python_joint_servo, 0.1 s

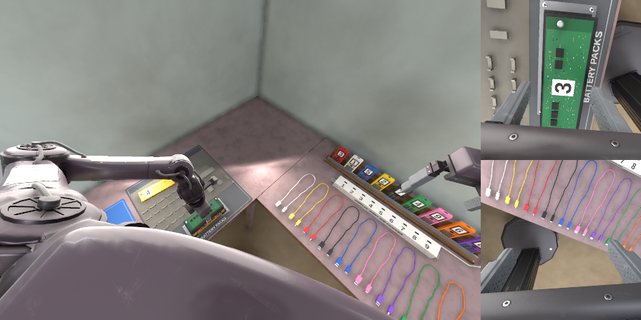R joints -19 129 25 116 -73 33 137, 418 -324 1256, 0 0 -100, 0 -100 0, 110. L joints 38 66 -80 115 -61 -33 101, 300 256 903, 0 0 -100, -47 -88 0, 70. Torso joints 908. Base. Head 20 54. Camera 123 25 1609, 54 20 -81, 34 -94 0
right.servo_j([-0.332, 2.259, 0.440, 2.027, -1.266, 0.578, 2.388])
right.gripper.move(0.110)
left.servo_j([0.672, 1.147, -1.390, 2.006, -1.068, -0.573, 1.755])
left.gripper.move(0.070)
torso.move(0.908)
base.move(0.000, 0.000, 0.000)
head.move(0.351, 0.950)

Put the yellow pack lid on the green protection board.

right.servo_j([-0.330, 2.259, 0.441, 2.030, -1.267, 0.578, 2.390])
left.servo_j([0.656, 1.264, -1.372, 2.027, -0.985, -0.514, 1.644])
